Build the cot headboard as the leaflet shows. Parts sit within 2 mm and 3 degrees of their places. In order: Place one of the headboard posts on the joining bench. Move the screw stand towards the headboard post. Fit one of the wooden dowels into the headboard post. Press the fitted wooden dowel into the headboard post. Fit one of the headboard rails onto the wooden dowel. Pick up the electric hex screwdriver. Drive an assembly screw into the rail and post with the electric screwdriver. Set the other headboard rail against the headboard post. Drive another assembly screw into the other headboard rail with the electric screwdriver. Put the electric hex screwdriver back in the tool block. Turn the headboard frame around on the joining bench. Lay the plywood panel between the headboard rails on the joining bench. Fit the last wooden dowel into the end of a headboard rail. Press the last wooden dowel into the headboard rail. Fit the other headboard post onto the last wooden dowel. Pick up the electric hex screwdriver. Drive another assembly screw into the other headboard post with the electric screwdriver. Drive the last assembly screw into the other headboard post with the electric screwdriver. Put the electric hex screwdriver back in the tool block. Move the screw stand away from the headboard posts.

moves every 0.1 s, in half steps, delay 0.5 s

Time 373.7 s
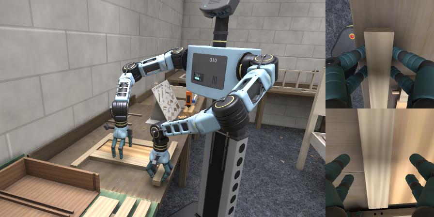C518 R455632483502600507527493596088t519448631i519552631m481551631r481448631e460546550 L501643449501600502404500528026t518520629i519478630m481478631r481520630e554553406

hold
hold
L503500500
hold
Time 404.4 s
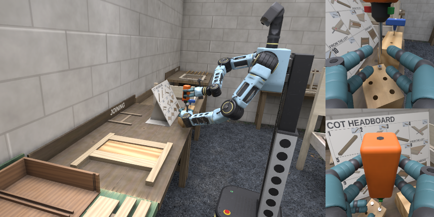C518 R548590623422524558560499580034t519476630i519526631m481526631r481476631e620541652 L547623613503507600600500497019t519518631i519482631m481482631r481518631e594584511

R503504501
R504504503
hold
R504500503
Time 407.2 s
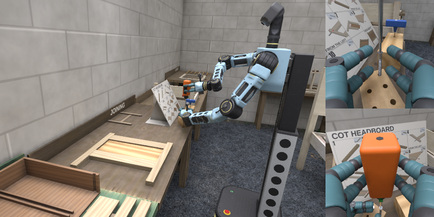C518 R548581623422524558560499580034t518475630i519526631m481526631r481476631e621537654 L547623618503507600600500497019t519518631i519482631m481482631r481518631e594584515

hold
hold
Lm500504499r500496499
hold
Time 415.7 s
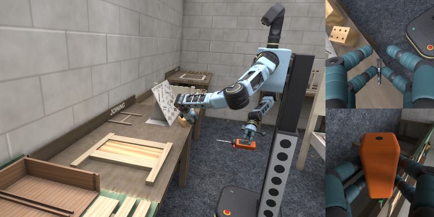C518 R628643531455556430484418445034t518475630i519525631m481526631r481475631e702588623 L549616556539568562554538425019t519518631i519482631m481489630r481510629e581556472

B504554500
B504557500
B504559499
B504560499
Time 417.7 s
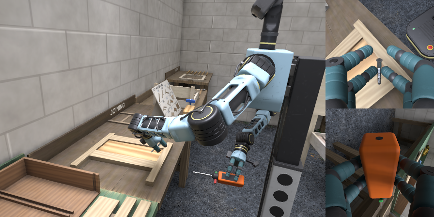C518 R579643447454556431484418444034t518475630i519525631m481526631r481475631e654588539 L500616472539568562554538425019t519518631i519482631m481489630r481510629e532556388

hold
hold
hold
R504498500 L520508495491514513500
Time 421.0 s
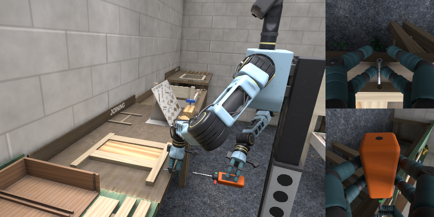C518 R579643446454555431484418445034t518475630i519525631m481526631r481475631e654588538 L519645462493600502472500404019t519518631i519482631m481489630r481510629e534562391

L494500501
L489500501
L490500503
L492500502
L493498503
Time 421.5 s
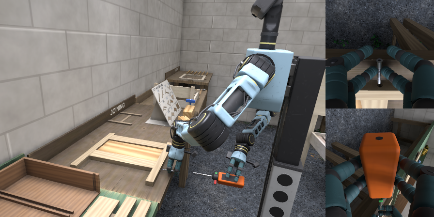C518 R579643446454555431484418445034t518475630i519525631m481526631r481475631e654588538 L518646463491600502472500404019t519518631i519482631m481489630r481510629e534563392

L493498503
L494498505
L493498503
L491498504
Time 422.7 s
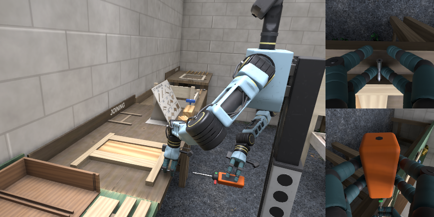C518 R579643446454555431484418445034t518475630i519525631m481526631r481475631e654588538 L512646464491600503472500404019t519518631i519482631m481489630r481510629e533563393

hold
Lt500498499i500504499m500501500r500499500
Ri499447453m499447453r499554456 Lt500490496i500516494m500512495r500488495
Lt500481492i500528486m500525487r500476487
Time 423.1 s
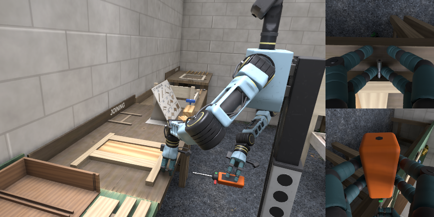C518 R579643446454555431484418445034t518475630i519525631m481526631r481475631e654588538 L511646464491600502472500404019t519518631i519482631m481489630r481510629e532563394

Lt500478489i500532481m500531480r500470480
Lt500506504i500490505m500493502r500508502
Lt500508504m500491502r500510502
Lt500508504m500490503r500511503
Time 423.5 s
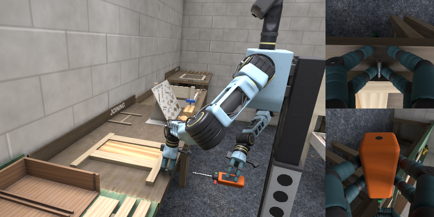C518 R579643446454555431484418445034t519475630i519525631m481525630r481475631e654588538 L511646464491600503472500404017t519517630i519484631m481489630r481510629e532563394

Lr500507502
R499498503 L501496502t500507500i500491500m500493500r500507500
R481504507 L503472501t500517500i500481500m500484500r500516500
R462510514 L506444499498500496500t500528500i500471500m500473500r500527500
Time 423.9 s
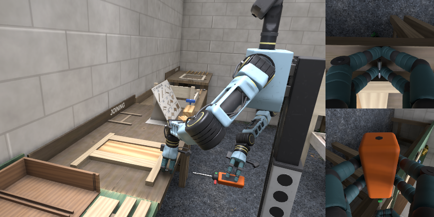C518 R579643446454555431484418445034t519475630i519525631m481525630r481475631e654588538 L511646464491600503472500404000t519509629i519495627m481490630r481509629e532563394

R446516517 L513420498497500488500t500527500i500472500m500473500r500527500
R439518521 L520412499494500483500m500481499
R437514522 L518432500495500485500
R439512521 L513460500
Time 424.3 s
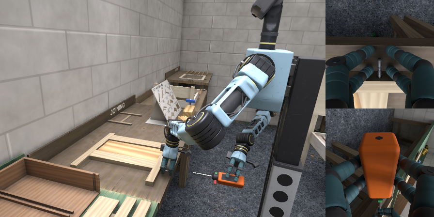C518 R579643446454555431484418445034t519475630i519525631m481525630r481475631e653588538 L511645465491600503472500404025t519521631i519480631m481479631r481521631e532563394

R443506519
R446502517
R449498518
R452498516
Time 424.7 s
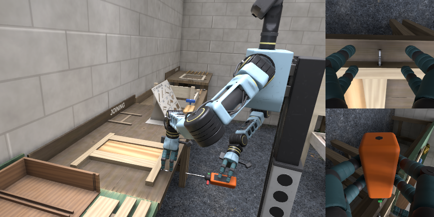C518 R569646449454555431484418445034t519475630i519525631m481525630r481475631e644591540 L513632464498600501472500404078t519547631i519454631m481454631r481547632e530558392

R466498512
L503498501
hold
hold
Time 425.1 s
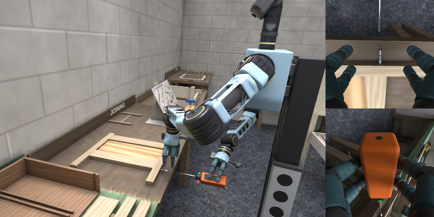C518 R561647451454555430484418445034t519475630i519525631m481525630r481475631e637592542 L514630464500600500472500404080t519548631i519452631m481452631r481548631e530558392

hold
L464500513502500499500
L425502528504500498500
R501498502 L395502540506500499500e470506552
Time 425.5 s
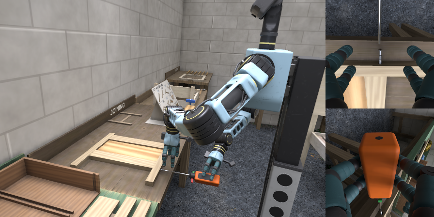C518 R555647453454555431484418445034t519475630i519525631m481525630r481475631e631592543 L514630464500600500472500404080t519548631i519452631m481452631r481548631e530558392

L383502543
L381500544504500500500
L381500544506500499500
L381502544507500501500
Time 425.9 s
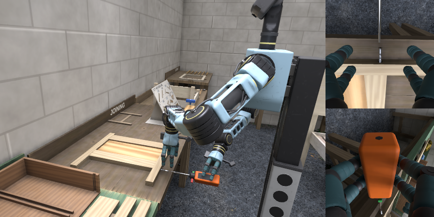C518 R555647453454555431484418445034t519475630i519525631m481525630r481475631e631592543 L511630465500600500472500404080t519548631i519452631m481452631r481548631e530558392

L387508542507500501500
L410526535
L436546524
L463562516
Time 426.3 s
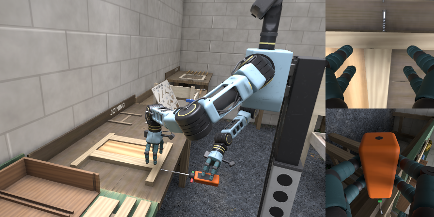C518 R555647453454555431484418445034t519475630i519525631m481525630r481475631e631592543 L492631472502600503472503404080t519548631i519452631m481452631r481548631e525559402

L485566505
L496548502
L502528499
hold
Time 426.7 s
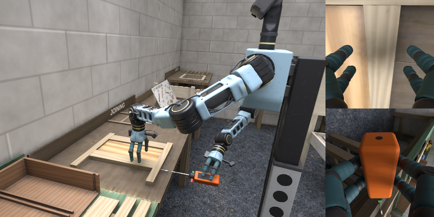C518 R555647453454555431484418445034t519475630i519525631m481525630r481475631e631592543 L475634478503600506472507404080t519548631i519452631m481452631r481548631e521560415

hold
hold
hold
hold
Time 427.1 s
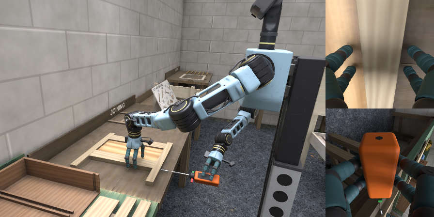C518 R555647453454555431484418445034t519475630i519525631m481525630r481475631e631592543 L472643479503600506472507404080t519548631i519452631m481452631r481548631e521563424

Lt500494500i500506500m500506500r500495500
Lt500488500i500512500m500512500r500489500
Lt500488500m500512500r500489500
Lt500488500i500512500m500512500r500489500
Lt500499500i500507500m500506500r500494500
Lt500483497i500526496m500526496r500475495
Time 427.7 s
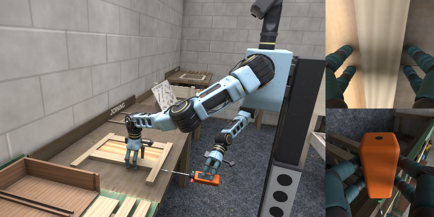C518 R555647453454555431484418445034t519475630i519525631m481525630r481475631e631592543 L472644479502600507472507404079t519547631i519452631m481453631r481548631e521563424

Lt500466489i500548481m500548481r500452480
Lt500455479i500560464m500560463r500439462
hold
Lm500559462
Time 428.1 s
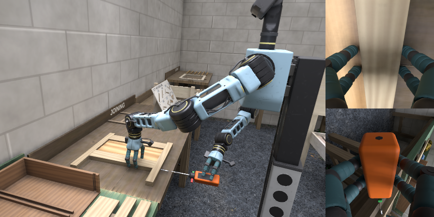C518 R555647453454555431484418445034t519475630i519525631m481525630r481475631e631592543 L472644479502600507472507404060t519537631i519461631m481462631r481538631e521563424

Lt500458481
hold
hold
R493496503500498500500
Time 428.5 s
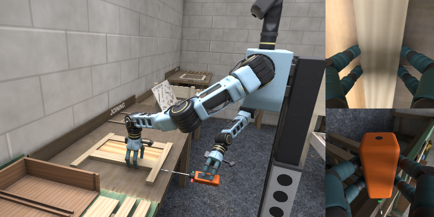C518 R555647453454555431484418445034t519475630i519525631m481525630r481475631e631592543 L472644479502600507472508404053t519534630i519465631m481465631r481534631e521563424

R485494505499498498500
R481494507
R483494506
R486494507
R487494504
R485496505
R485496505
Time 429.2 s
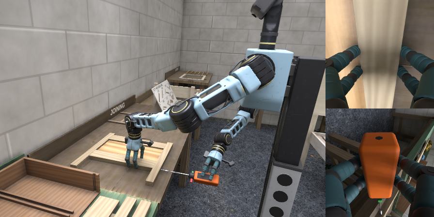C518 R554647453455556430484418445034t519475630i519525631m481525630r481475631e629592544 L472644479502600507472508404053t519534630i519465631m481465631r481534631e521563424

R489496505
R495496503
R497496504
hold
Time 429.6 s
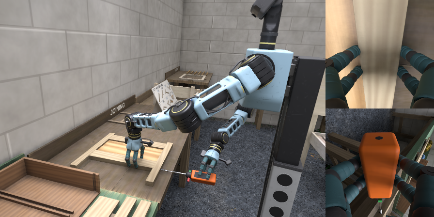C518 R551646454455556430484418445034t519475630i519525631m481525630r481475631e627592545 L472644479502600507472508404053t519534630i519465631m481465631r481534631e521563424

hold
R499498503
R497498504
L505500502
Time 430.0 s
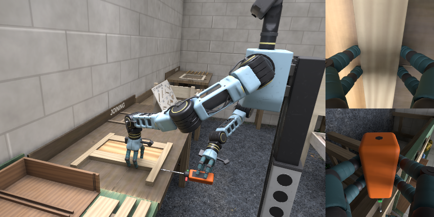C518 R549646454455556430484418445034t519475630i519525631m481525630r481475631e625592545 L472644479502600507472508404053t519534630i519465631m481465631r481534631e521563424

R495498503 L508500503
R493498503
R491496504 L510500502
R491496504 L512500501
hold
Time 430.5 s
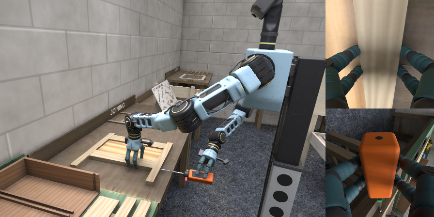C518 R549646454455556430484418445034t519475630i519525631m481525630r481475631e624592545 L472644479502600507472508404053t519534630i519465631m481465631r481534631e521563424

R491496504
hold
R492496506t499539481r500554455
R492496506
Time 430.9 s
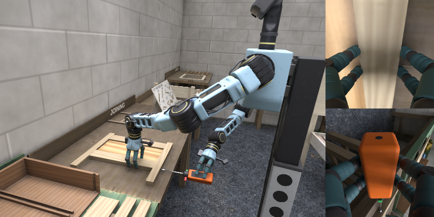C518 R548646455456556430484418445034t519475630i519525631m481525630r481475631e624592545 L472644479502600507472508404053t519534630i519465631m481465631r481534631e522563423

R491496504
R491496504
hold
hold
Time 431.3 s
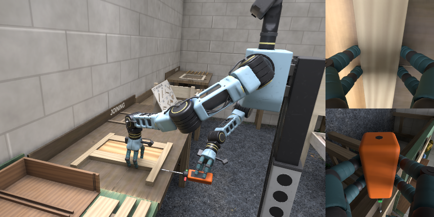C518 R548646455456556430484418444034t519474630i519525631m481525630r481475631e623592545 L472644479502600507472508404053t519534630i519465631m481465631r481534631e522563423

hold
hold
hold
hold
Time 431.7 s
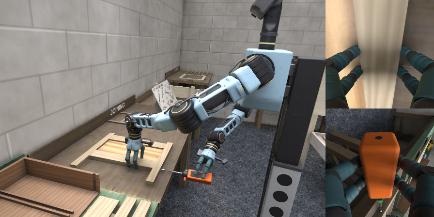C518 R547646455456557430484419444034t519474631i519525631m481525630r481475631e623592545 L472644479502600507472508404053t519534630i519465631m481465631r481534631e522563423

hold
R493496503
R491496504
R489494505
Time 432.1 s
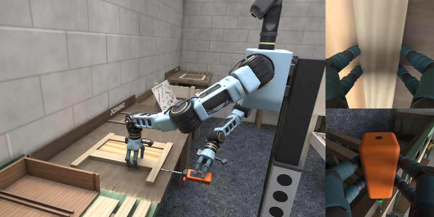C518 R547646455456557431484419444034t519474631i519525631m481525630r481475631e623592545 L472644479502600507472508404053t519534630i519465631m481465631r481534631e522563423

hold
R490496503
hold
R493496503
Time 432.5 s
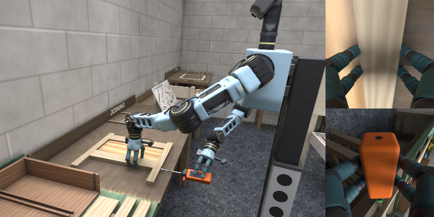C518 R546646455456557431484419444034t519474631i519525631m481525630r481475631e623592545 L472644479502600507472508404053t519534630i519465631m481465631r481534631e522563423

R493494503
R493494503
R493494503
hold
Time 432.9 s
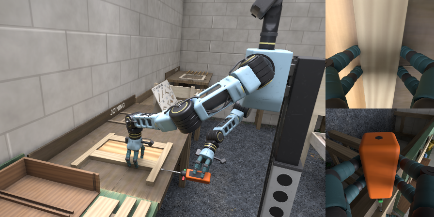C518 R546646455456557431484419444034t519474631i519525631m481525630r481475631e622591545 L472644479502600507472508404053t519534630i519465631m481465631r481534631e522563423

R493494503
hold
R492496502
hold
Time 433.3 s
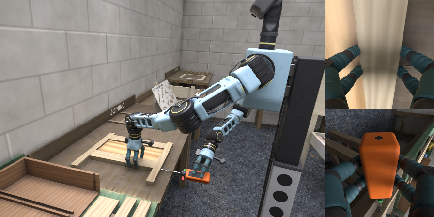C518 R545646456456557431484419443034t519474631i519525631m481525630r481475631e622591545 L472644479502600507472508404053t519534630i519465631m481465631r481534631e522563423

hold
R493494503
hold
hold
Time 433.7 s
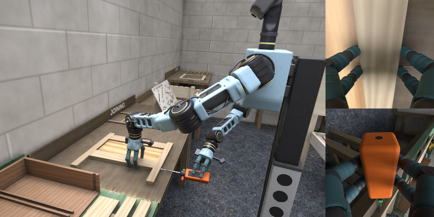C518 R545646456456558431483419443034t519474631i519525631m481525630r481475631e621591545 L472644479502600507472508404053t519534630i519465631m481465631r481534631e522563423

R494494501 L509500500500500500500
R494494501
R494494501
hold
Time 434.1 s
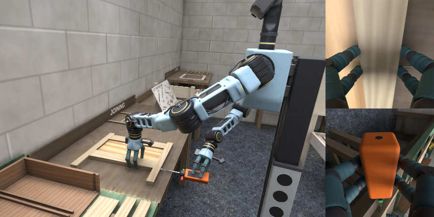C518 R544647456456558431484420443034t519474630i519525631m481525630r481475631e621591545 L472644479502600507472508404053t519534630i519465631m481465631r481534631e522563423

R495494503
R495494503
R495494503 L509500500502500499500
R494494501
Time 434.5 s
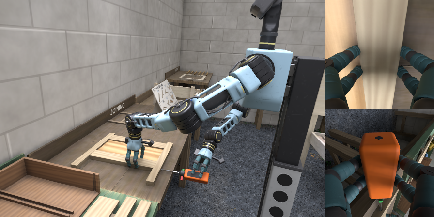C518 R544647456456558431484420443034t519474630i519525631m481525630r481475630e620591545 L472644479502600508472508404053t519534630i519465631m481465631r481534631e522563423

R494494501
R492494502
L509500500502500499500
hold
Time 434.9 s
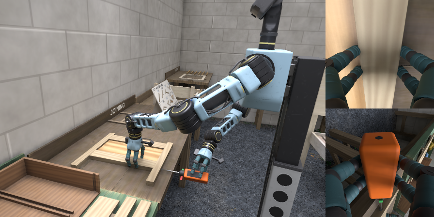C518 R543647456456558431484420443034t519474630i519525631m481526630r481475630e620591545 L472644479502600508472508404053t519534630i519465631m481465631r481534631e522563423

R492492502
hold
L509498500504500498500
R493494503
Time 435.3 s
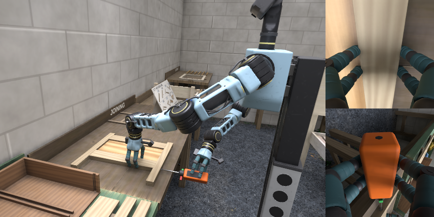C518 R543647456456558432483420443034t519474630i519525631m481526630r481475630e620591545 L472644479502600508472508404053t519534630i519465631m481465631r481534631e522563423

hold
R492492502t500538481i500446453m500445452r500552457
hold
R490492503 Lt500459483m500559461
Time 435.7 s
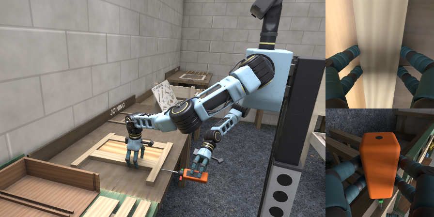C518 R543647456456558432483420442034t519475630i519525631m481526630r481475630e619591545 L472644479502600509472509404053t519534630i519465631m481465631r481534631e522563422

hold
R490492503t500540476i500446455m500445456r500552458
R490492503
Lt500458481i500559463m500559462
hold
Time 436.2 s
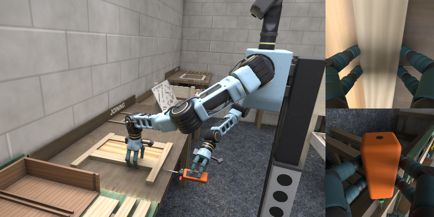C518 R542647457456559432483421441034t518475630i519525631m481526631r481476630e619591545 L472644479502600509472509404053t519534630i519465631m481465631r481534631e522563422

R490494503
hold
hold
R491492504
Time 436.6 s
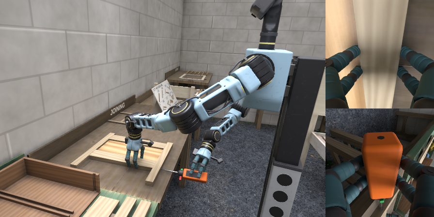C518 R542647456456559432484420442034t518476629i519527631m481527631r481477629e619591545 L472644479502600509472509404053t519534630i519465631m481465631r481534631e522563423

hold
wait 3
R495494503 L509500500501500497500
R498494501 L507500501499500498500
R504494498 L505500502497500499500
